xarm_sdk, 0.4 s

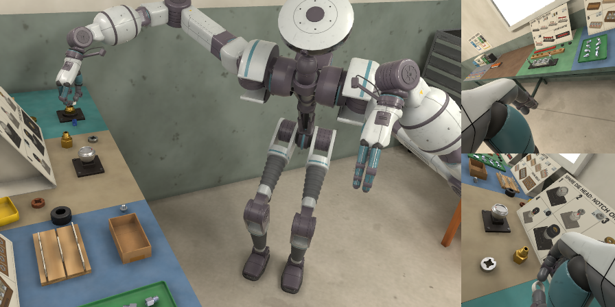R 384 -839 916, 0 0 -100, 100 3 0, 7, tips 24 38 133, 27 74 135, 9 56 79. L 619 256 1081, 0 0 -100, -100 0 0, 119, tips 21 14 152, 30 -130 154, 6 -130 154. Base. Camera 1646 207 1675, -82 -25 -52, -34 94 8
right.set_servo_cartesian([383.7, -839.0, 915.9, 179.7, -0.3, 91.6])
right.set_gripper_position(52)
right.move_thumb(24.0, 37.5, 133.2)
right.move_index(26.6, 74.4, 135.4)
right.move_middle(8.9, 55.9, 78.6)
left.set_servo_cartesian([619.0, 255.8, 1080.6, -180.0, -0.1, -90.0])
left.set_gripper_position(850)
left.move_thumb(21.4, 13.5, 151.9)
left.move_index(29.9, -129.6, 153.6)
left.move_middle(5.8, -130.1, 154.5)
base.move(0.0, 0.0, 0.0)

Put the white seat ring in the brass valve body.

right.set_servo_cartesian([315.0, -911.0, 902.3, 179.9, 0.2, 91.1])
right.set_gripper_position(0)
right.move_thumb(25.0, 46.0, 129.7)
right.move_index(28.1, 65.9, 131.4)
right.move_middle(8.9, 56.0, 78.5)
left.set_servo_cartesian([619.0, 255.9, 1080.5, -180.0, 0.0, -89.9])
base.move(0.0, -0.1, 0.0)
